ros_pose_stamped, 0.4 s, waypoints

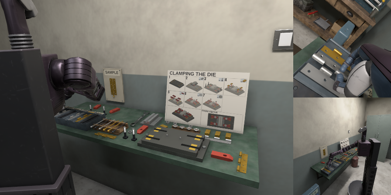R 551 164 59, -7 12 -99, 49 87 7, 0, tips 15 29 91, 16 46 91, 6 37 52, -9 36 47, -18 35 42. Base. Camera -598 -399 469, 96 -1 -29, -2 -100 -5
pose: {position: {x: 0.5508, y: 0.1642, z: 0.0585}, orientation: {x: -0.249, y: -0.966, z: -0.048, w: 0.050}}
gripper: {position: 0.0000}
thumb: {thumb_x: 0.0151, thumb_y: 0.0289, thumb_z: 0.0905}
index: {index_x: 0.0157, index_y: 0.0455, index_z: 0.0913}
middle: {middle_x: 0.0058, middle_y: 0.0374, middle_z: 0.0524}
ring: {ring_x: -0.0086, ring_y: 0.0358, ring_z: 0.0466}
little: {little_x: -0.0183, little_y: 0.0349, little_z: 0.0425}
base: {forward: 0.0000, left: 0.0000, turn_left: 0.000}

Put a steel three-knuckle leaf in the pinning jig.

pose: {position: {x: 0.5510, y: 0.1648, z: 0.0532}, orientation: {x: -0.231, y: -0.968, z: -0.061, w: 0.072}}
gripper: {position: 0.0005}
thumb: {thumb_x: 0.0149, thumb_y: 0.0337, thumb_z: 0.0880}
index: {index_x: 0.0169, index_y: 0.0400, index_z: 0.0876}
middle: {middle_x: 0.0058, middle_y: 0.0375, middle_z: 0.0532}
ring: {ring_x: -0.0088, ring_y: 0.0360, ring_z: 0.0463}
little: {little_x: -0.0176, little_y: 0.0340, little_z: 0.0433}
base: {forward: 0.0000, left: -0.0001, turn_left: 0.000}
